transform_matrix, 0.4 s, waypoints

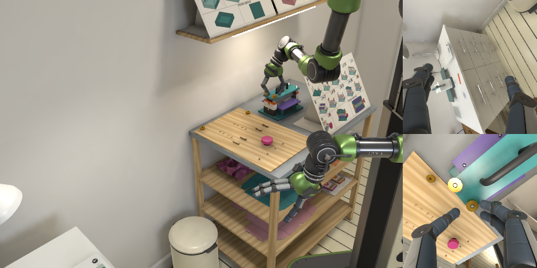R 185 -657 150, -4 1 -100, -100 -3 4, 35, tips 0 -27 145, 12 26 146, -12 26 147. L 416 191 198, 76 -7 -65, -64 6 -76, 126, tips 0 75 145, 12 -74 147, -12 -74 147. Base. Camera 677 1037 996, -6 -85 -52, -99 10 -6
right matrix: 0.026 -0.999 -0.043 0.185 -1.000 -0.026 0.008 -0.657 -0.009 0.043 -0.999 0.150; gripper: 0.035; thumb: 0.000 -0.027 0.145; index: 0.012 0.026 0.146; middle: -0.012 0.026 0.147
left matrix: -0.088 -0.643 0.761 0.416 -0.996 0.058 -0.066 0.191 -0.002 -0.764 -0.645 0.198; gripper: 0.126; thumb: 0.000 0.075 0.145; index: 0.012 -0.074 0.147; middle: -0.012 -0.074 0.147
base: 0.000 0.000 0.000

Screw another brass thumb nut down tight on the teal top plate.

right matrix: -0.086 -0.996 -0.038 0.218 -0.996 0.086 0.007 -0.662 -0.004 0.038 -0.999 0.161; gripper: 0.036; middle: -0.012 0.026 0.146
left matrix: -0.088 -0.642 0.761 0.416 -0.996 0.057 -0.066 0.191 -0.001 -0.764 -0.645 0.198
